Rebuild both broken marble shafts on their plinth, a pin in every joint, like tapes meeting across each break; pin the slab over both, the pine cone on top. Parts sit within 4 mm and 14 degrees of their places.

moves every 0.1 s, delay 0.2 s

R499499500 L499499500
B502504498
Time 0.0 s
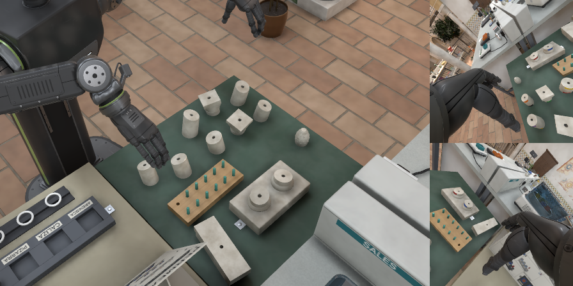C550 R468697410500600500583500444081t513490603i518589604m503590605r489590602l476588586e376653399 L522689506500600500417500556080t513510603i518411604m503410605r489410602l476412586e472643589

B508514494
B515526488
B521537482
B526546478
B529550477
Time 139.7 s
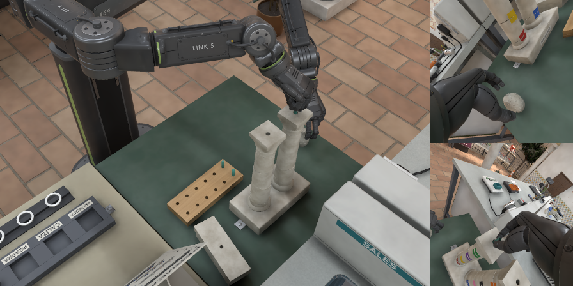C550 R549686430502600501593498462000t513533605i513549605m506538552r491536547l482535543e451642428 L569752472500600500469500595056t513495605i520427606m506426605r492466555l482467550e543673558

Rt501506498i501494498
Rt500501500i500499500
Rt500499500i500501500
Rt500498500i500502500
Rt500498500i500502500
Rt500497500i500503500
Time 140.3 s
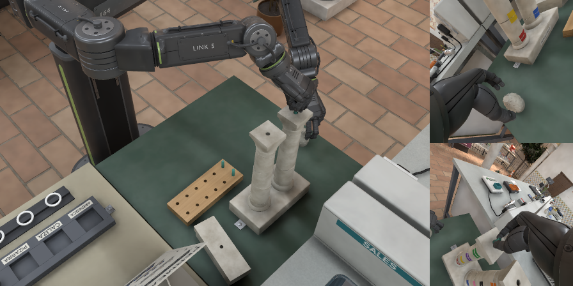C550 R549686430502600501593498462001t513531605i513550606m506538552r491536547l482535543e451642428 L569752472500600500469500595056t513495605i520427606m506426605r492466555l482467550e543673558

Rt500495500i499503500m500500501r500500501l500500501
Ri499501500m500499504r500500503l500499503
Rm500497505r500499503
Rm500499504r500499505l501498505
R498496500t500499500i500501500l500500503
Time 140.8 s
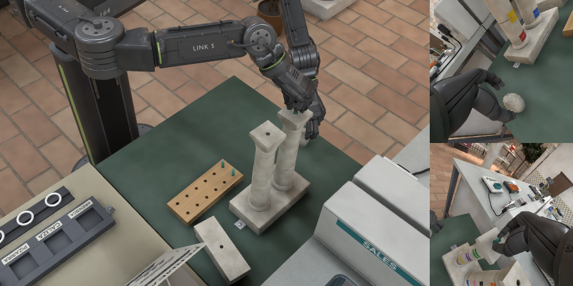C550 R549686430502600501593498462006t513526605i513553606m506537555r492535549l482534545e451642428 L569752472500600500469500595056t513495605i520427606m506426605r492466555l482467550e543673558

R497488500m500500502r500500503
R494479502r500500502l500500501
R488473505m500500502l500500501
R479476509m500500502r500500502e486484491
R468489513l500500501
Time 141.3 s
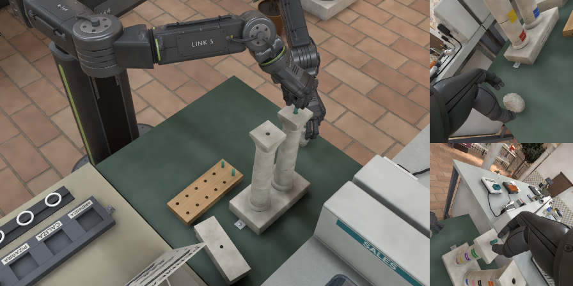C550 R547679430502600501592498462007t513525605i513554606m506536559r492534554l482534549e450640428 L569752472500600500469500595056t513495605i520427606m506426605r492466555l482467550e543673558

R461506515m499500502
R457525516500500501500r500499501
R459540516m500500502
R462550515m500501501e478518485
R466555514m500501501l501499501
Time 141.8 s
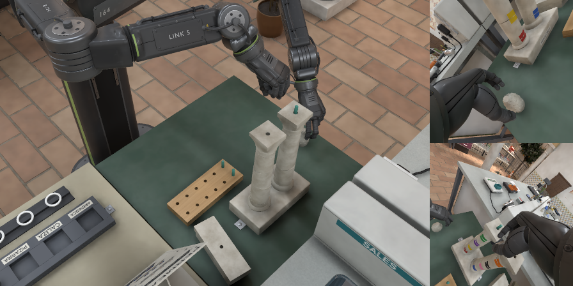C550 R531686437503600500592498462007t513525605i513554606m505536561r492534556l481534549e438639420 L569752472500600500469500595056t513495605i520427606m506426605r492466555l482467550e543673558

R470558513500499501500
R473559512
R475560511
R477561509500500501500e494530498
R479561509
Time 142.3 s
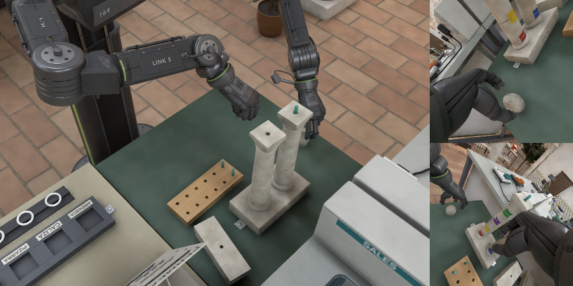C550 R520712442502600500593498462008t513525605i513554606m505537562r492533556l482533550e432651415 L569752472500600500469500595056t513495605i520427606m506426605r492466555l482467550e543673558

R481562508500500501500
R483562507500500501500
R485560506
R487555505e500532508
R490547504
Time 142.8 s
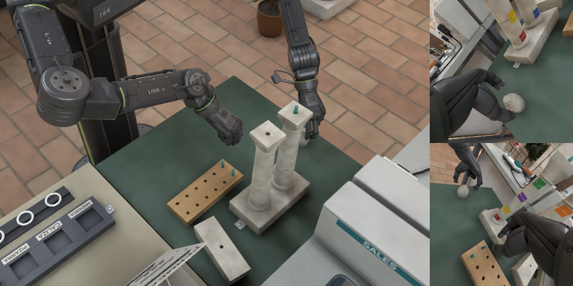C550 R512739445500600500593500462008t513525605i513554606m505537562r492533556l482533550e430666416 L569752472500600500469500595056t513495605i520427606m506426605r492466555l482467550e543673558

R493535503
R496524501
R498512501
hold
hold
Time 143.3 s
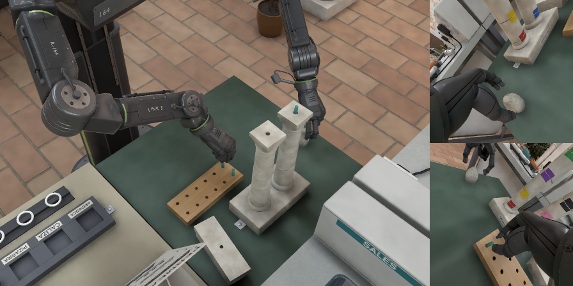C550 R510752446500600500593500462008t513525605i513554606m505537562r492533556l482533550e430675419 L569752472500600500469500595056t513495605i520427606m506426605r492466555l482467550e543673558

hold
hold
hold
R500499500
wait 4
R499500500
R499503500
R499507501
R499509501
R499509501
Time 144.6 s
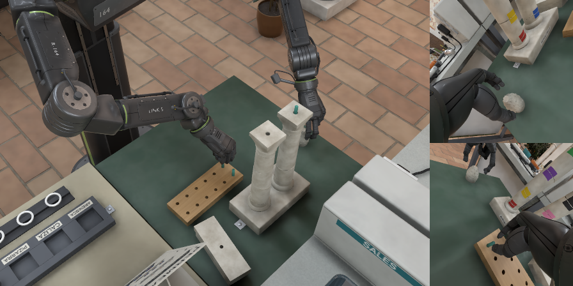C550 R511752446500600500593500462008t513525605i513554606m505537562r492533556l482533550e430675420 L569752472500600500469500595056t513495605i520427606m506426605r492466555l482467550e543673558

R499508500
R499507500
R499505500
hold
hold
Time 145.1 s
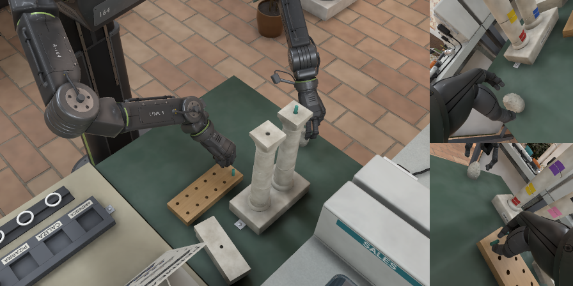C550 R511756446500600500593500462008t513525605i513554606m505537562r492533556l482533550e430678421 L569752472500600500469500595056t513495605i520427606m506426605r492466555l482467550e543673558

hold
R498499501501500501500
Rt500504500i500496500
Rt500506500i501494500
Rt500506500i501494500
Rt500506500i501493500
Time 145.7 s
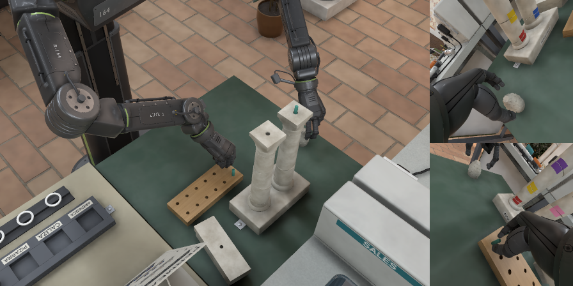C550 R510757446499600501593501462004t513528605i513552606m505537562r492533556l482533550e430678421 L569752472500600500469500595056t513495605i520427606m506426605r492466555l482467550e543673558

Rt500506500i500494500
Rt500504498i500496498
Rt501508496i501492496m500500499r500500498l500500498
Rt501510495i502490495m500500497r500500497
R499499500l501500498
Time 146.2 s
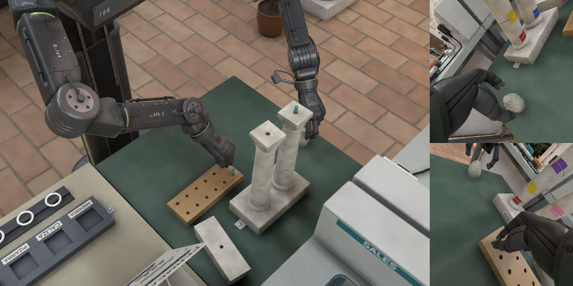C550 R510757446499600501593501462000t512531605i513548606m505537562r492533556l482533550e430678421 L569752472500600500469500595056t513495605i520427606m506426605r492466555l482467550e543673558

R499493501t501510497m500500497r500500497l501500498
R499485500i501491497m500500497e501490496
R500475500r500500498l500500498e501484494
R501467498m500500497r500500498l500500498e500479492
R502456496e498474491
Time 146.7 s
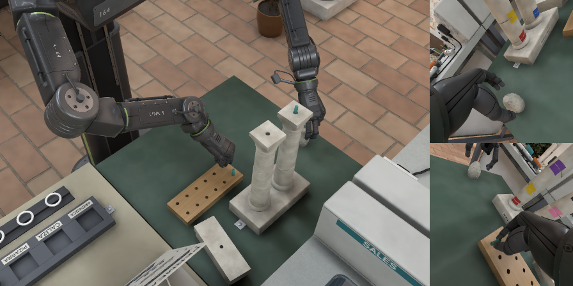C550 R510754446499600501593501462000t512532604i513547605m505537558r492533552l483533547e430675419 L569752472500600500469500595056t513495605i520427606m506426605r492466555l482467550e543673558

R504447493500500499500i502490497m500500498r500500498l500501498e497468490
R506441490m500500498r500500498e497463490
R507439489
R508438487499500500500
R509438487m500501498r500501499l500501499
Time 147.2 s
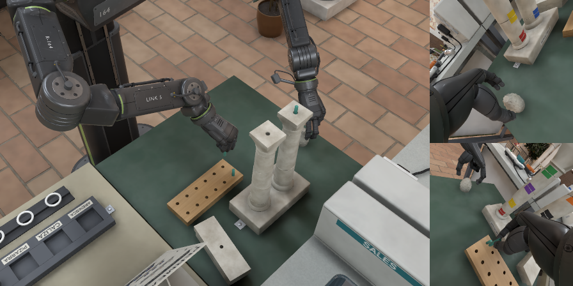C550 R512733443501600500593500462000t512532604i514548606m505537555r492533549l482534544e428661415 L569752472500600500469500595056t513495605i520427606m506426605r492466555l482467550e543673558

R510439485499500499500
R511439484e498467499
R512440482e501467501
R514441480t502509497r500501499e501469502
R515442478500500499500e502474503
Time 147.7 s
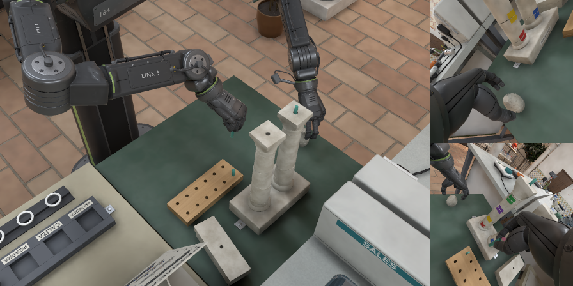C550 R518704435502600499593498462000t512532604i514547606m505538553r492534548l482535543e427647414 L569752472500600500469500595056t513495605i520427606m506426605r492466555l482467550e543673558

R517444476e506477505
R519448472e508481506
R522454469499500499500e513485508
R523467467r499501499e515492508
R522482469e517499508
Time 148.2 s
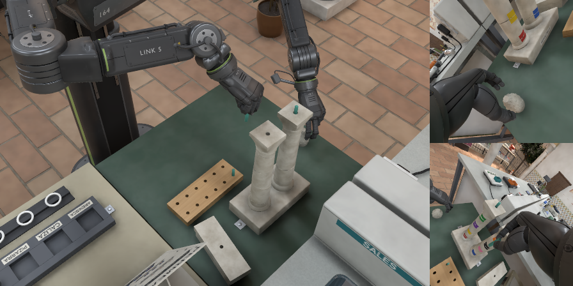C550 R525682425502600500593498462000t513532604i514547606m505538553r492535547l482535543e429637416 L569752472500600500469500595056t513495605i520427606m506426605r492466555l482467550e543673558

R517496475e517503507
R511506482
R505508491
hold
hold
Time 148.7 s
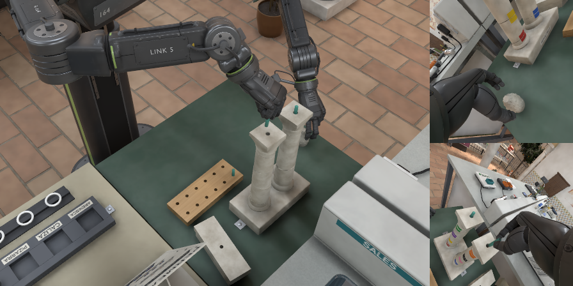C550 R533678414503600499593497462000t513532604i514547606m505538553r491536547l482535543e434637418 L569752472500600500469500595056t513495605i520427606m506426605r492466555l482467550e543673558

hold
hold
hold
hold
R498500501500500498500
R497501502501500497500
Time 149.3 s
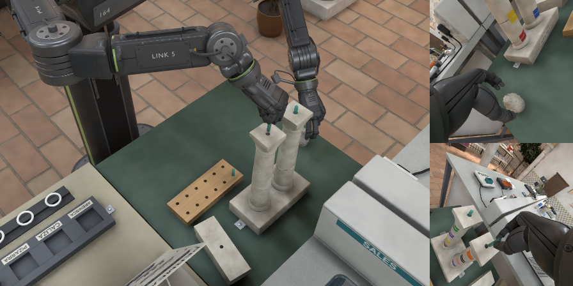C550 R533678414503600499593497462000t513532604i514547606m505538553r491536547l482535543e435637418 L569752472500600500469500595056t513495605i520427606m506426605r492466555l482467550e543673558

R497504502501500497500
R498505501
R499506501
R499506501
R499506501
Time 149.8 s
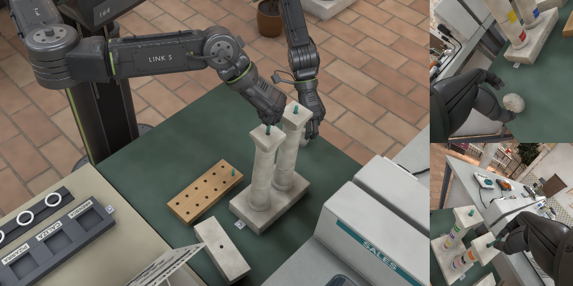C550 R533680414506600500592494462000t513532604i514547606m505538553r491536547l482535543e433638417 L569752472500600500469500595056t513495605i520427606m506426605r492466555l482467550e543673558

R499506501
R499506501
R499506501
R498506500
R498506500t503509497i501490496r500501500
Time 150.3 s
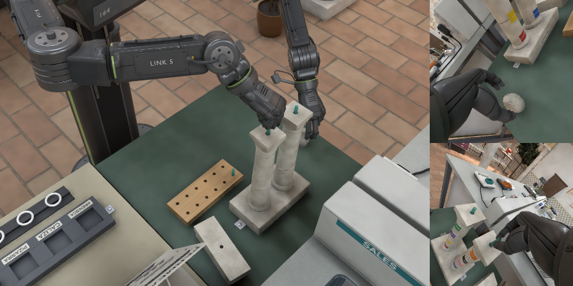C550 R533683414506600500592494462000t513532604i514547606m505538553r491536547l482535543e433640417 L569752472500600500469500595056t513495605i520427606m506426605r492466555l482467550e543673558

R498506500
R499505501
R499504501
hold
hold
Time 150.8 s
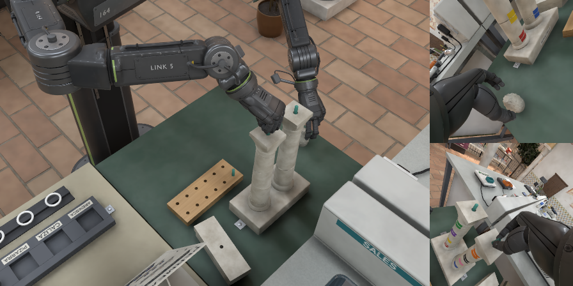C550 R533686414506600500592494462000t514531604i514547605m505538553r491536547l482535543e433641417 L569752472500600500469500595056t513495605i520427606m506426605r492466555l482467550e543673558

hold
Rt500507498i501493498
Rt500502499i500498499
Rt500499500i500501500
Rt500498500i500501500
Rt500498500i500502500
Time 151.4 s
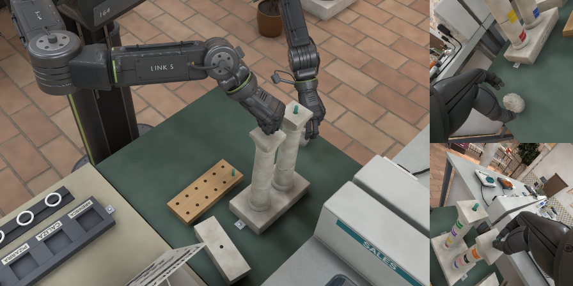C550 R533686414506600500592494462000t514531605i513548606m505538553r491536547l482535543e433641417 L569752472500600500469500595056t513495605i520427606m506426605r492466555l482467550e543673558

Rt501498500i500502500
Rt500496500i499504500
Rt500497500m500499502r500499502l500500501
Rt499498500m500499503r500498503l501498502
Rt499499500m500499506r500498506l500498504
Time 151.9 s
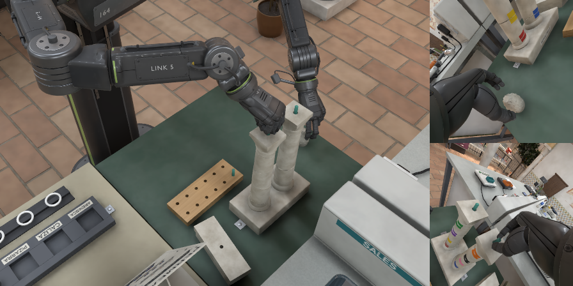C550 R533686414506600500592494462006t514526605i513552606m505538553r491536548l482535544e433641417 L569752472500600500469500595056t513495605i520427606m506426605r492466555l482467550e543673558

R499497501t499498500i500502500m500500504r500500504l500499503
R499491501t499493500i500507500r500500502l500500502
R498485499t499487500i500512500m500500502r500500502l501500501
R496485493499499500500t499484500i500516500m500500502l501500501
R492492485499497500500t500482500i500518500l500500501
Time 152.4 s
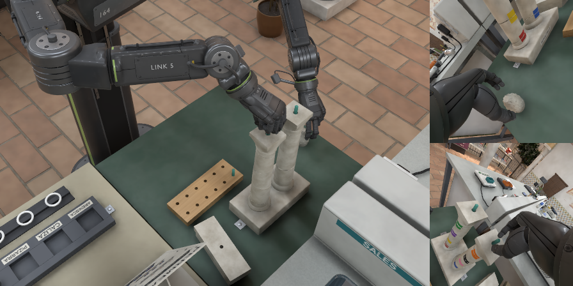C550 R533684414506600500592494462015t513520605i513559606m505537558r491534553l482533547e433641417 L569752472500600500469500595056t513495605i520427606m506426605r492466555l482467550e543673558

R486505475497493500500t500482500i500517500m500500503r500500502l500500501
R481519466495489500500l500500501e483513491
R476531462492485500500i500506499l500500501e479518490
R473539463490482500500l500500501e478522490
R473544468490481500500e478525491
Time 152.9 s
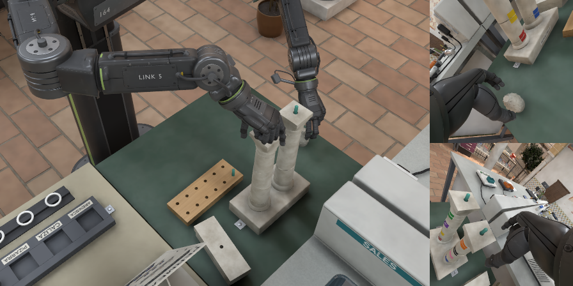C550 R528687403506600495596493474049t512497605i513581606m505537562r492534555l482533549e427643414 L569752472500600500469500595056t513495605i520427606m506426605r492466555l482467550e543672558

R473545473490480500500
R474546479489480501500
R475546483489479501500
R476548488489479501500
R477550492490479500500
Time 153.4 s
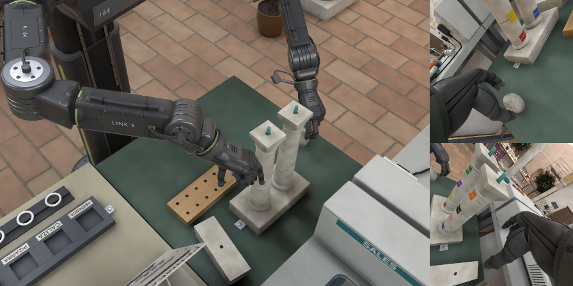C550 R517707391509598481600492505050t513497605i513582605m505537562r491534555l482533549e417654411 L569752472500600500469500595056t513495605i520427606m506426605r492466555l482467550e543673558

R479552495490480500500
R480555498489480500500e494529504
R483559499489480500500
R486561499490481500500
R492558497492484501500
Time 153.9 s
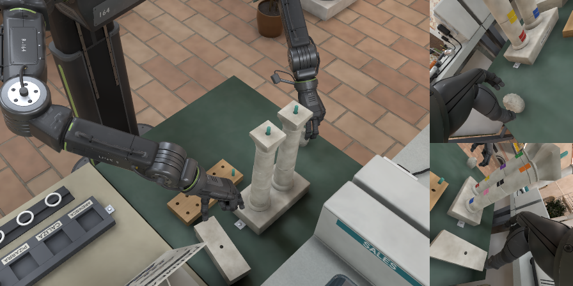C550 R508730388516594470593496537050t513497605i513582605m505537562r491534555l482533549e413667412 L569752472500600500469500595056t513495605i520427606m506426605r492466555l482467550e543672558

R497552496494488501500
R500540495496493500500
R501529496
R501515497
hold
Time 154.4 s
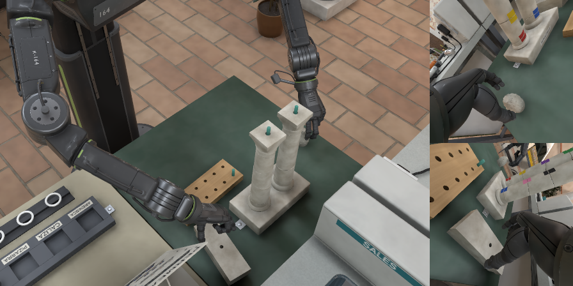C550 R507752385521592466586499552050t513497605i513582605m505537562r491534555l482533549e419682418 L569752472500600500469500595056t513495605i520427606m506426605r492466555l482467550e543672558

hold
hold
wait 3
R499498502
hold
hold
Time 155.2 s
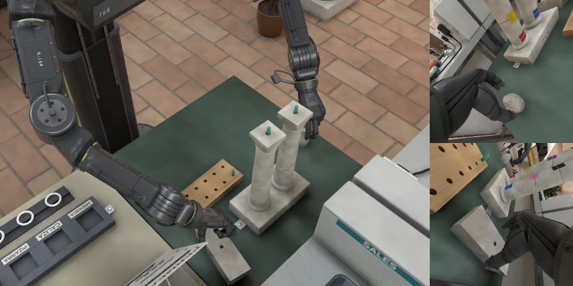C550 R507753385521591465586500552050t513497605i513582605m505537562r491534555l482533549e420683419 L569752472500600500469500595056t513495605i520427606m506426605r492466555l482467550e543672558

R499499501
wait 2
Rm500500501
Rt500498500i502502500m499500510
Rt500496499i505505500m499510528
Rt500494499i506506500m499535540
Rt500494499i505505499m501546533
Rm501543515
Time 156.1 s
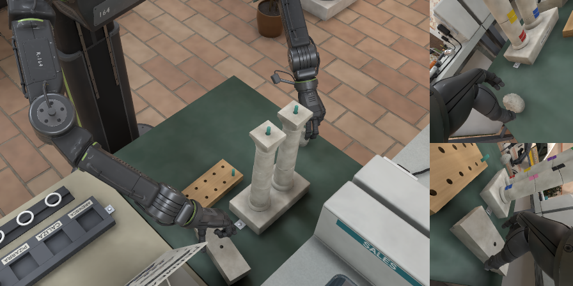C550 R507753385521591465586500552060t513493604i517587605m504545590r491534555l482533549e420683419 L569752472500600500469500595056t513495605i520427606m506426605r492466555l482467550e543672558

Rm501525502
hold
hold
hold
hold
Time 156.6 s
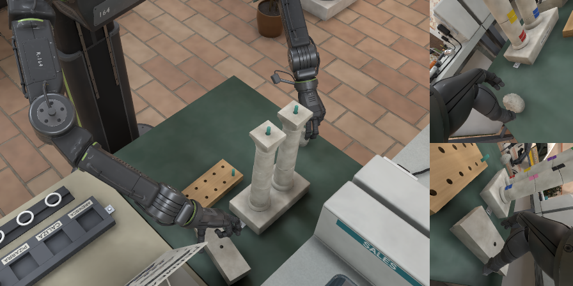C550 R507753385521591465586500552081t513489603i519588605m505589605r491534555l482533549e420683419 L569752472500600500469500595056t513495605i520427606m506426605r492466555l482467550e543672558

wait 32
R500502500t500509501i501496500m500496500
R501505498i501495500m500495500
R502508498t500507501i500496500m500495500
R502508498i500500499m500495500
R501508498i500502498m500496500
R501507498i500503498
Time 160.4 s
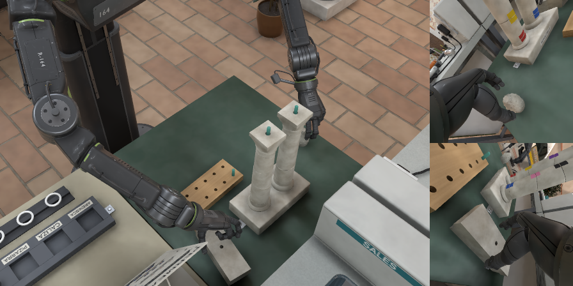C550 R508756384521591466586500552071t513498604i520579607m505584605r491534555l482533549e423685421 L569752472500600500469500595056t513495605i520427606m506426605r492466555l482467550e543672558

R501507498t500504500i500506498
R501506498t500511501i500503499m500496500r500500499l501500499
R500504499t500499500i501503498m500499500r500499500l501500501
Ri501503498
Ri501503498m500502500l500500501
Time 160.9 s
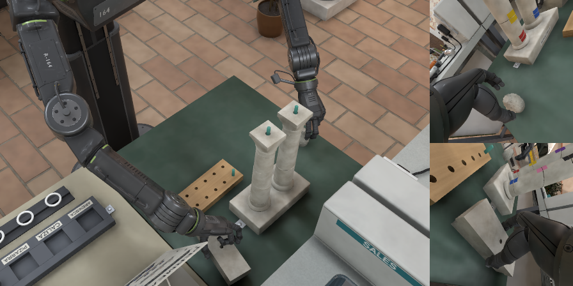C550 R509759383521592466586499552063t513503605i519580607m505579605r491534555l482533549e427687424 L569752472500600500469500595056t513495605i520427606m506426605r492466555l482467550e543672558

Rt500498500i500503498
Ri500503498
Ri500503498
R498498502t500507501i500505499m500496500
Rt501516501i499500500m500492500r500500498l500500498
Rt501529499i500493501m500486499r500500497l501500498
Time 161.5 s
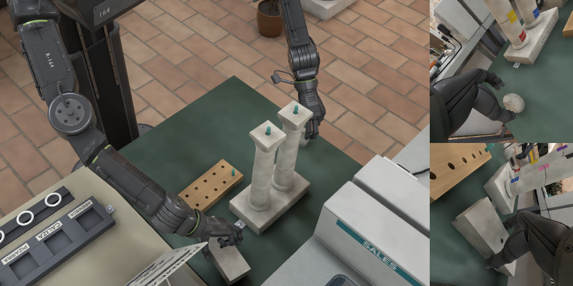C550 R509759382521591465586500552068t513499605i520580607m505580605r492533555l482533550e427687424 L569752472500600500469500595056t513495605i520427606m506426605r492466555l482467550e543672558

Rt503539492i499482502m500481497
Rt503537491i499484501m500483497r500500498l501500498
Rt503538489i499485500m500481496r500500498
R500495503r500500498l500500498
R500491503m499481496r500500498l500500498
R500483502r500500498
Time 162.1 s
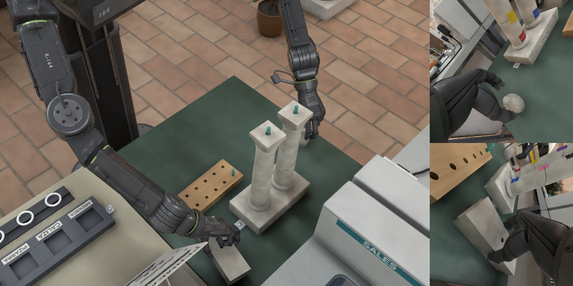C550 R508759382521591465586500552052t513509606i519574608m506573605r492533552l483533547e427687424 L569752472500600500469500595056t513495605i520427606m506426605r492466555l482467550e543672558

R499475501
R498469502r500501498l500501498e489481486 L498498502500500500500
R497466503e489480486
R498473503500500500500t498536490e493486490
Re498494496
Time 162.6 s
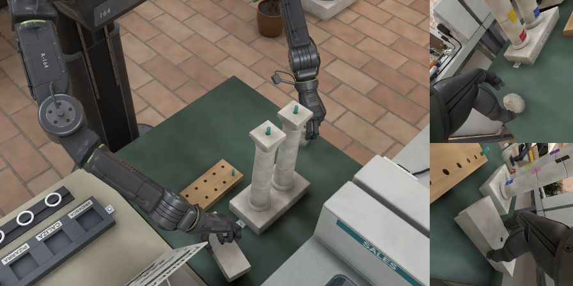C550 R509753382521591465586500552052t516510606i519575607m505574605r492534549l482533544e421681419 L569752472500600500469500595056t513495605i520427606m506426605r492466555l482467550e543672558

Rr500501499l500501499
hold
hold
R498485502
R497473502500502500500t497536490i500487500r500501499
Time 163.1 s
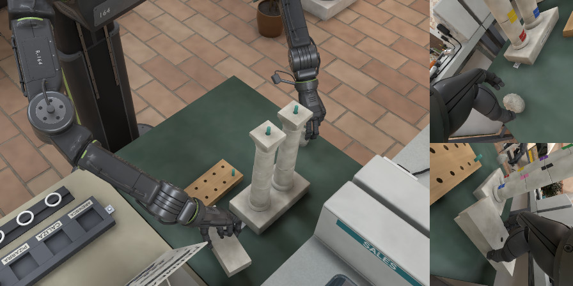C550 R509748383521591465586500552052t515510606i519575607m505574605r492535548l482535543e420680418 L569752472500600500469500595056t513495605i520427606m506426605r492466555l482467550e543672558

R495457503499507500500e485471484
R492446506500511500500e478461482
R488437510500515500500e475454482
R484433513500518500500e472455486
R483432516500521500500e474457490
